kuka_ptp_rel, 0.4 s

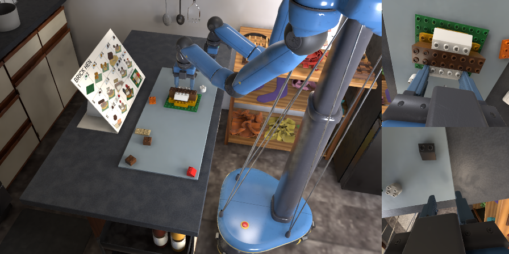R joints 20 -3 117 0 -113 -20, 384 -325 987, 0 0 -100, 0 -100 0, 41. L joints -39 29 72 0 -100 128, 487 -120 981, 0 0 -100, 100 -2 0, 62. Torso joints 820. Base. Camera 251 1058 1910, 12 -70 -71, -98 -19 2

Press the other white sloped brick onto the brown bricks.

R: PTP_REL {A1 -0.01, A2 0.13, A3 -0.21, A4 0.00, A5 0.03, A6 0.01}
L: PTP_REL {A1 -0.05, A2 0.21, A3 -0.51, A4 -0.14, A5 0.13, A6 0.03}
L: GRIP(73.4)
